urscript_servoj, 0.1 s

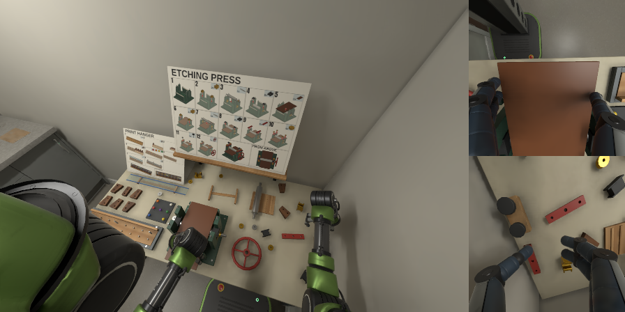R joints 2 3 96 -36 -102 -88, 473 -284 987, 2 8 -100, 17 98 9, 43, tips 0 -30 145, 12 30 147, -12 30 146. L joints -11 -38 125 -41 -94 -88, 208 270 981, -7 3 -100, 12 99 2, 126, tips 0 77 144, 12 -78 145, -12 -77 145. Torso joints 833. Base. Camera 106 18 1835, 62 17 -77, 26 -97 0
servoj([0.0284, 0.0500, 1.6693, -0.6212, -1.7745, -1.5369]) # right
rq_move(168) # right
set_thumb([0.000, -0.030, 0.145]) # right
set_index([0.012, 0.030, 0.147]) # right
set_middle([-0.012, 0.030, 0.146]) # right
servoj([-0.1951, -0.6667, 2.1869, -0.7136, -1.6413, -1.5288]) # left
rq_move(0) # left
set_thumb([0.000, 0.077, 0.144]) # left
set_index([0.012, -0.078, 0.145]) # left
set_middle([-0.012, -0.077, 0.145]) # left
set_torso([0.833])
set_base([0.000, 0.000, 0.0000])

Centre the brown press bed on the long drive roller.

servoj([0.0270, 0.0521, 1.6677, -0.6217, -1.7758, -1.5361]) # right
set_thumb([0.000, -0.031, 0.145]) # right
servoj([-0.1468, -0.6585, 2.1802, -0.6894, -1.6380, -1.5272]) # left
rq_move(8) # left
set_thumb([0.000, 0.075, 0.145]) # left
set_index([0.012, -0.074, 0.146]) # left
set_middle([-0.012, -0.072, 0.147]) # left
